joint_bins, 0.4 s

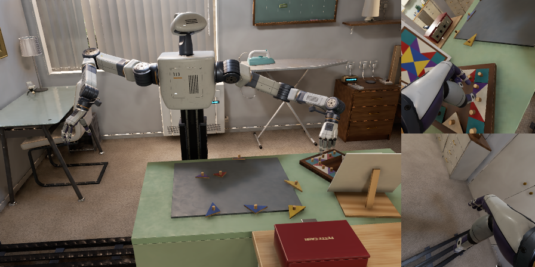R joints 67 119 -84 135 -130 55 -106, 320 -519 1021, 0 0 -100, 77 -64 0, 96, tips 15 -12 123, 21 106 124, 4 106 125, -13 107 122, -28 104 102. L joints -37 56 51 80 96 -77 -64, 313 648 922, -1 -2 -100, -90 45 0, 11, tips 15 -28 125, 15 -65 125, 6 -43 74, -10 -40 66, -22 -39 59. Torso joints 756. Base. Camera 1745 164 1684, -91 -6 -42, -5 100 -4

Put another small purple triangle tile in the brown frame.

128 128 128 128 128 128 128 255 128 128 128 128 128 128 128 128 128 128 128 128 128 128 128 125 116 110 194 96 156 200 32 128 128 128 128 128 128 128 128 128 128 128 128 128 128 128 128 128 128 128
